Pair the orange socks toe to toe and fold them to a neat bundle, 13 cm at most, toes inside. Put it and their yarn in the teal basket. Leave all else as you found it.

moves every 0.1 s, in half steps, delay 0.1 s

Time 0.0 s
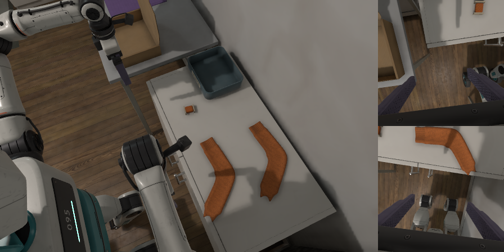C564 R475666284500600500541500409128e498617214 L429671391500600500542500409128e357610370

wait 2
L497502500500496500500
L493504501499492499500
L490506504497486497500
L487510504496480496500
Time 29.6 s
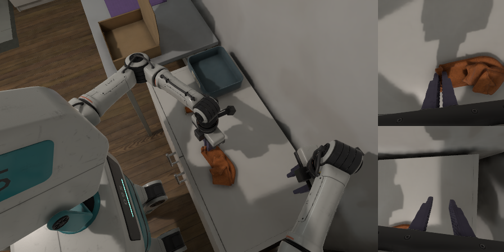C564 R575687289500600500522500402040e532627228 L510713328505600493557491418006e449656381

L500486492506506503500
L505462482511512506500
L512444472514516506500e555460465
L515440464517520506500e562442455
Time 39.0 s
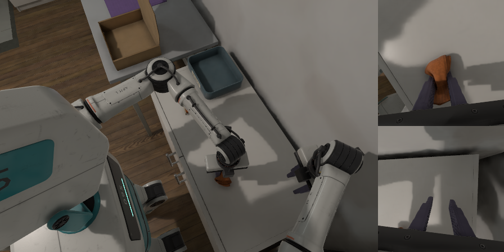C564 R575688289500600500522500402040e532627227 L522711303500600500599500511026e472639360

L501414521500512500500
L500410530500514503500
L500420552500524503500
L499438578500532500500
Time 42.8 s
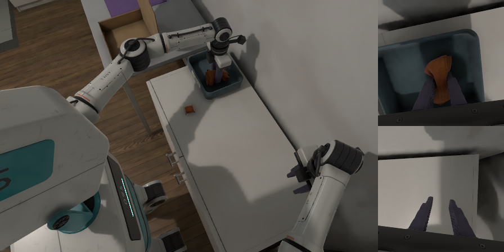C564 R575688289500600500522500402040e532627227 L520711408500600500537500407026e449643382

L500500500500500500540
L500500500500500500540
L500500500500500500522
hold
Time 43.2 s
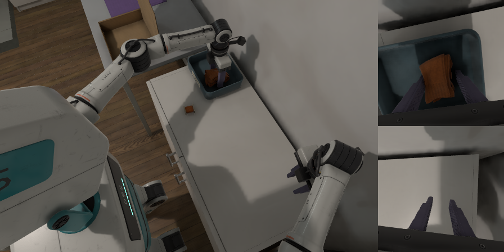C564 R575688289500600500522500402040e532627227 L520711408500600500537500407082e449643382

hold
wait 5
L499500501
hold
hold
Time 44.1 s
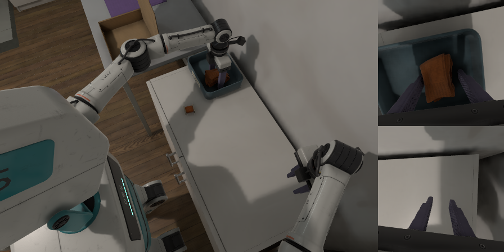C564 R575688289500600500522500402040e532627227 L519711409500600500538500407082e449643382

hold
L499472496500494500500
Re500500500 L497442494500486500500e493466504
L495416491500480500500
L488408484500474500497
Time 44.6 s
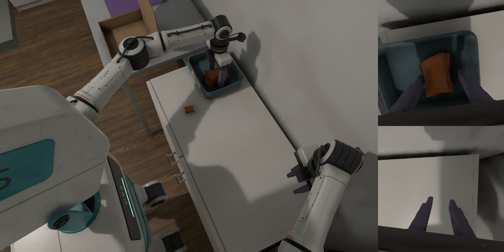C564 R575688289500600500522500402040e532627228 L519703408500600500544500410082e448637383

L480426475500464500500
L470456465499452501500
L463480455499446501500
L461494449500442500495
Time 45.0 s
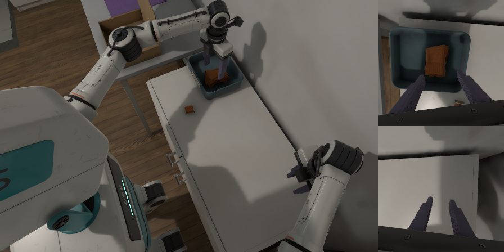C564 R575688289500600500522500402040e532627228 L514689401500600500569500428079e440633387

L458500446497440500500e450498520
L458502443497440500497
L458500443499440501500
L457502445499440501500
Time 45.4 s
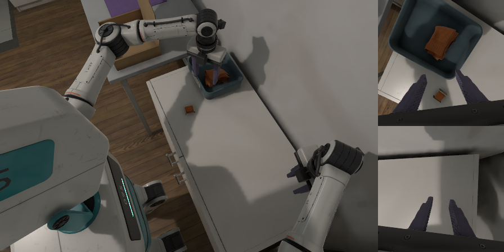C564 R575688289500600500522500402040e532627228 L505689390501600501594500465071e429633390

L461506449497440500500
L463512452497442500497
L463526452499450501500
L463540452499458501500e473510506
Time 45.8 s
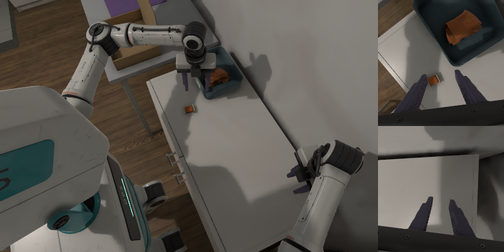C564 R575688289500600500522500402040e532627228 L496691379501600501600499508068e422635392

L472550461497468500500e477510505
L480552472497478500500
L488534487499490501500
hold
